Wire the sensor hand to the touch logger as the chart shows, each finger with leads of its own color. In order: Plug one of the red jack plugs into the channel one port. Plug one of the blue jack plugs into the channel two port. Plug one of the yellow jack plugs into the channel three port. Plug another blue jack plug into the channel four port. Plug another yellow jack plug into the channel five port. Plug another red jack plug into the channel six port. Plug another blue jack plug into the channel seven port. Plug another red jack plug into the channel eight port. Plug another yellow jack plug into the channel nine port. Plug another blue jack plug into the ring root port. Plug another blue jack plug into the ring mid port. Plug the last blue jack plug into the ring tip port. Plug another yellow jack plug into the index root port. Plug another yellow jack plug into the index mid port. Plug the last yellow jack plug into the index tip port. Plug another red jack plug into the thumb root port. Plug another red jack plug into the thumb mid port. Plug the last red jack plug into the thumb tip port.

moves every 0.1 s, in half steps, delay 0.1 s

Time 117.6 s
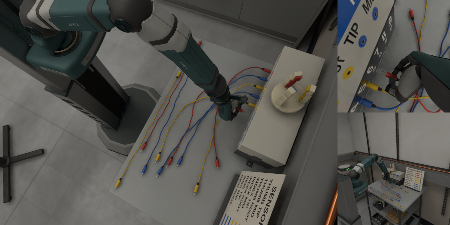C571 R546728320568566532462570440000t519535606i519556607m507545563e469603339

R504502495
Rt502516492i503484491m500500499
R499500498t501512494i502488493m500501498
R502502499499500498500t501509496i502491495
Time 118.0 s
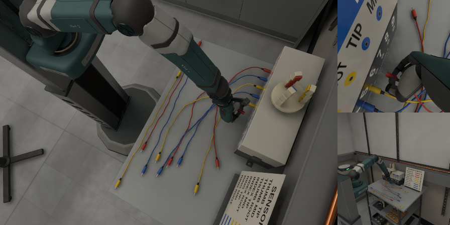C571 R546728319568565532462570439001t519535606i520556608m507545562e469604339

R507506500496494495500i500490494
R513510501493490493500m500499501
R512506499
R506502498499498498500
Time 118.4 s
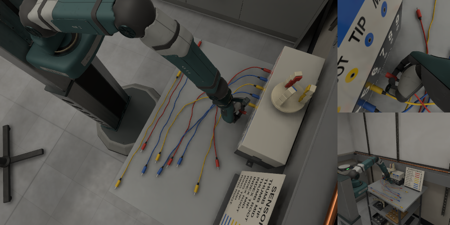C571 R548730319569564534467569436001t519535606i518556608m507545562e470606339

R503500498
R505500496
R506500495
R506500495
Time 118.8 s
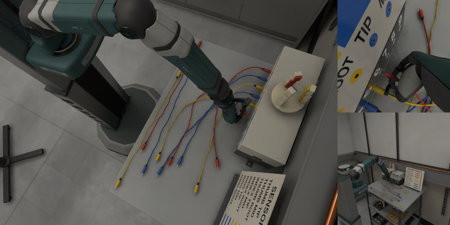C571 R549730318569564534467569436001t519535606i519556608m507545562e470607339

R505496494499504496500
R505494494500508490500t502512494i502489493
R507494493500508490500t503514493i503487492
R507494493500506490500t503516491i503485490
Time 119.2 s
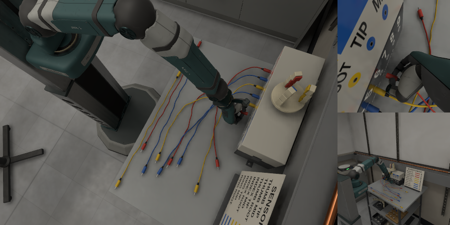C571 R550729317573561531468571437001t518535606i520557608m507545562e470607339

R504496495500504493500t503518490i503483488
Rt504520488i504482487
Ri505481486
hold
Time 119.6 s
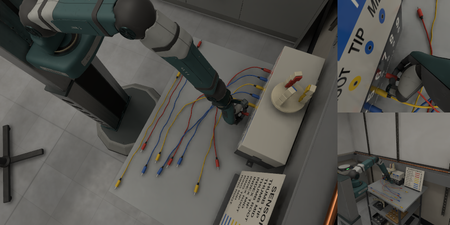C571 R550729317576559529469572437001t518535606i519556608m507545562e470607339

R503496498
R508494497
R514494495
R517494493
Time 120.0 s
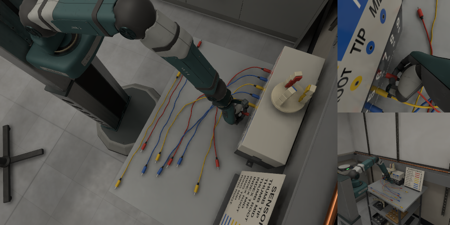C571 R551729317575559529469572438001t518535606i518557608m507545562e470607339

R517494493
R519492491
R519492491
R518494494
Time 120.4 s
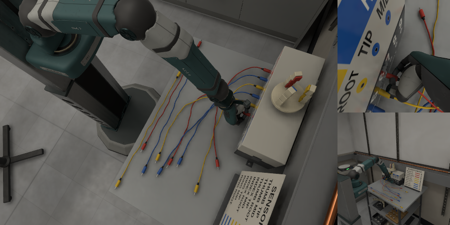C571 R552728316575559529468572438000t518535606i518557608m507545562e470608338

R515496497
R512496496
hold
hold
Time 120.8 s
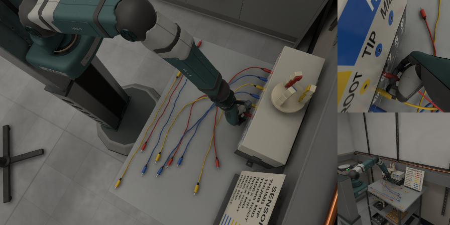C571 R553728316576559529468572438001t518535606i518557608m507545562e470608338

R506498498
R502498499
R498500501500500500500
R497498502t503516492i503485490
R497498502t501506497i501494497
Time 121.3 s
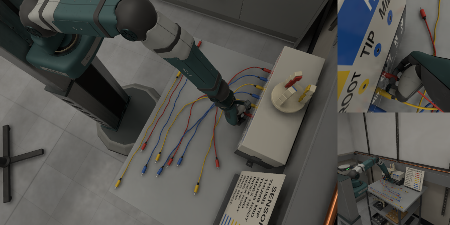C571 R553728316576558529469572438001t518535606i518557608m507545562e470608338

Rt499499500i500501500
Rt499496501i499503500
Rt499495501i499505499
Rt499493500i499507499m500499505
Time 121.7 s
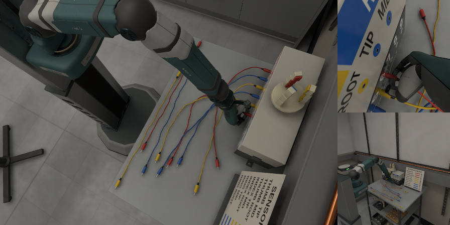C571 R552728316576559529469572438006t518532607i518560608m507545562e470607338

R500500500t500497499m500499506
Rt500500499i500503500m500500506
R497498500m500500506
R483490500i500499500m500500506
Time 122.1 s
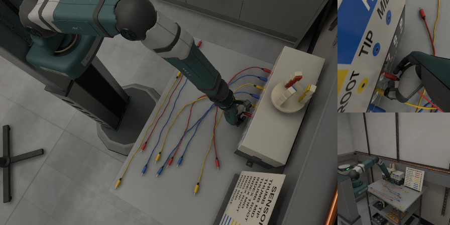C571 R552728316576559529469572438011t517529606i518565608m507544570e470607338

R464478501500502500500
R441462513499498498500
R427450528496492498500
R426450544492482499500
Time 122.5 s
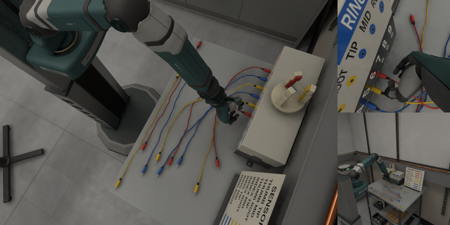C571 R540721319576558529470571436010t517529606i518564608m507544574e466595339

R435458557487474499500
R447470560486468501500
R458480558484466499500
R467488556483466497500
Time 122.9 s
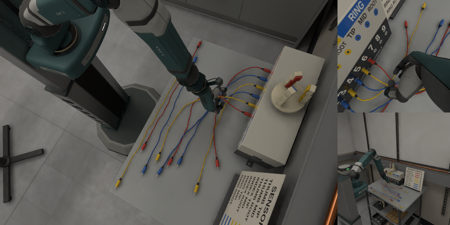C571 R528714330569561539487564424010t517529606i518564608m507544574e461583344

R470492554483466497500
R473494552483466497500
R474496553483466497500
R475498550483468497500
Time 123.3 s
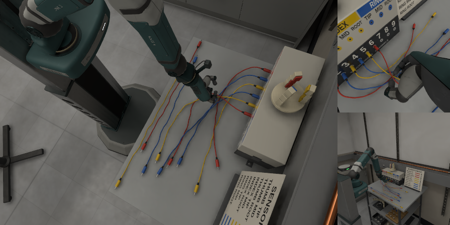C571 R521712342559565547509553416010t517529606i518564608m507544574e460580348

R476500549483468497500
R476502549482468496500
R476504549482466496500
R476504549482466496500
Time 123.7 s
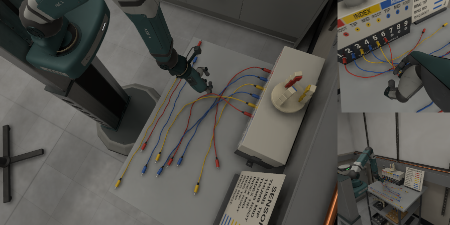C571 R515713352549571551531541414010t517529606i518564608m507544574e461580352

R478506551482468496500
R476508549482468496500
R478508548482468496500
R478510548482468496500
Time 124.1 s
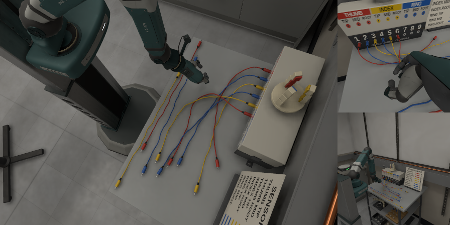C571 R510714360540576552550529419010t517529606i518564608m507544574e462580356

R478512548482468496500
R476516549482468496500
R476518549483468493500
R478522548483468493500
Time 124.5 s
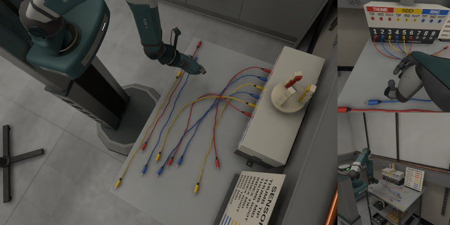C571 R505718370530582549570516430010t517529606i518564608m507544574e464583362

R478528548481468494500
R478540548483468493500
R480552544483470493500
R485556531488478494500
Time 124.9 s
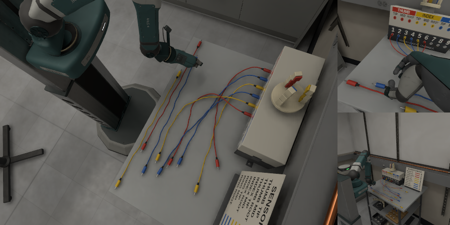C571 R499727380523587543587502450010t517529606i518564608m507544574e470594370

R490550517495490496500
R494530509499496498500
hold
hold
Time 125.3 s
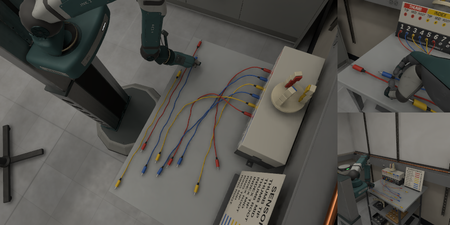C571 R498734383522588542589499454010t517529606i518564608m507544574e472602372

hold
hold
R519508506500498503500
R534516513
R527522510
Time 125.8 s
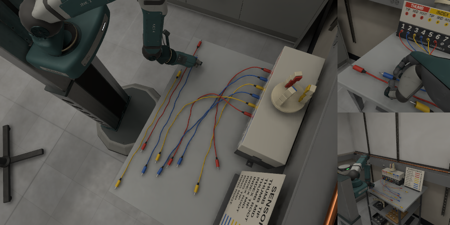C571 R501735384521588542589500455010t517529606i518564608m507544574e473603373

R510522503
R500520500
R499512498
R500510500t500504501i501495500
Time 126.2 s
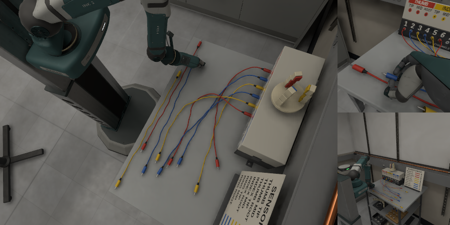C571 R502739385521588542589500455009t519530605i518564608m507544574e474606373

R502508499500500500500
R502508499t499499501i501495500
Ri500495500
Ri500495500
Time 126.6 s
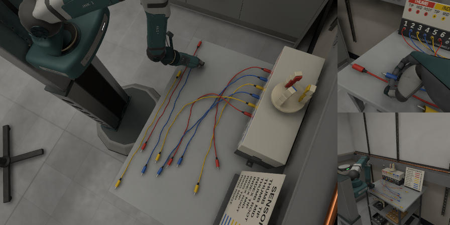C571 R502739385521588542589501455006t519531605i519559608m507544574e474606373

Ri500495501
Rt499499502i501496500
Rt499502501i501497499
Rt500511497i502491494m500500498
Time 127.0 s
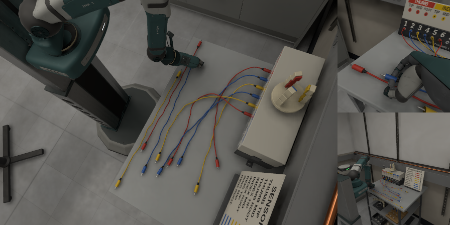C571 R502739385521588542589500455004t519530605i519554608m507544574e474606373

Rt500518493i503484489m500500497
Rt501520490i504481486m500500497
Rt501520490m500500497
Rt501520489i505479485m500500497
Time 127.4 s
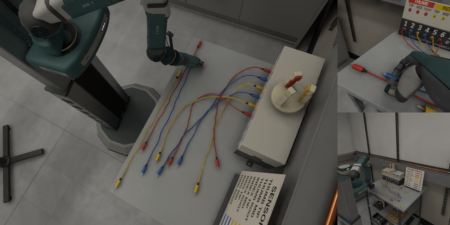C571 R502739385521588542589500455001t520534606i519555608m507544570e474606373

Ri505479485m500500497
Rm500500497
R502506499
R502494499t501520488m500500497
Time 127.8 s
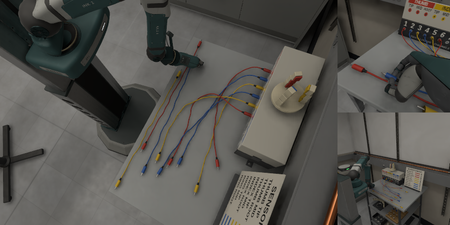C571 R502739385521588542589500455001t520534606i519555609m507544567e473606373

R504474495503504500500
R509444481508512504500t501521487i505478484m500500497
R512420469513522508500t500517490i504481487
R515422459516528508500t500513492i503484490m500501498
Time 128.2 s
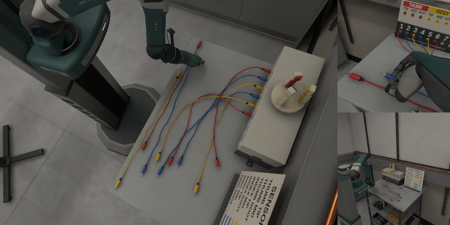C571 R504730382522587544586504450001t519534607i519555609m507544564e472599372

R517438455517530510500t501515491i504483488
R519452454517532510500i503484489
R519460451517532510500t500512493i503485491
R516466451517532510500t500510494i503488492
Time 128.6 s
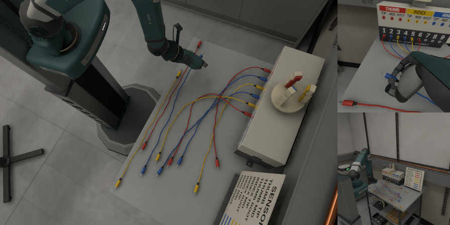C571 R508716372527582550570519431001t519534607i519555609m507545562e463582364

R518470450516532508500
R518476450516532508500
R518480450516532508500
R517484448516532508500
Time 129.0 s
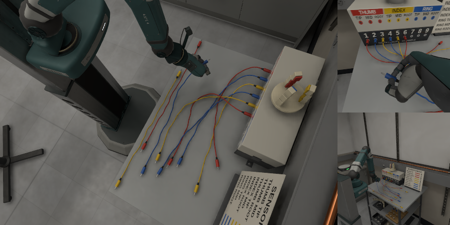C571 R512711362534577553550533420001t519534607i518555609m507545562e459576358

R517486448515534507500
R516492447516534505500
R516494447515534507500t500512493i503486491
R517498445515532507500t500510494i503488492
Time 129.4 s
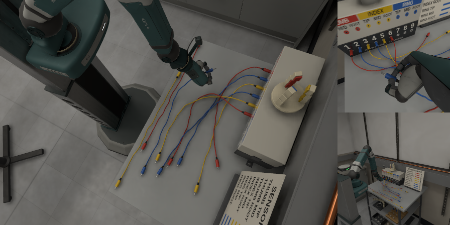C571 R516708351544573552526545415001t519534607i519555609m507545562e457574353

R517502445515532507500t500511494i503487492
R516506444515534507500t500513492i503485490
R516510444515534507500t501515491i504483489
R517514441515534507500t501517490i504481487
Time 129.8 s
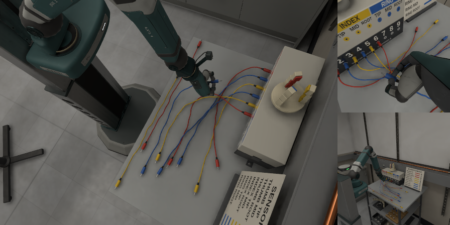C571 R521709340553570548502556417001t519534607i519555609m507545562e457576348

R518518440514534505500t501519488i504480485
R521524438514534505500t502521486i505478483
R526530437514534505500
R532538432514534505500
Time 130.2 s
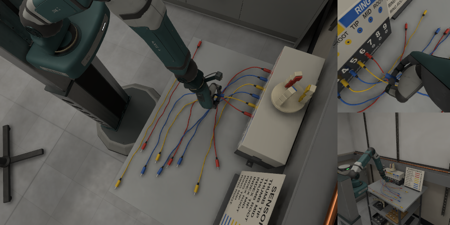C571 R526713329561568542482563424001t519534607i519554609m507545562e459581343

R540544429512534506500
R548548433511528505500
R548548440507520503500
R541540458503512500500
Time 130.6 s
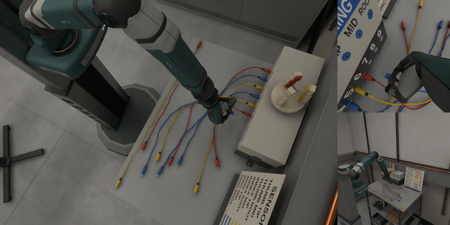C571 R536723315566567533464568436001t519534607i519555610m507545562e464593337

R530528473502506499500
R514514485
R503504493t502520487i505479484
Rt501516491i504483488m500500499
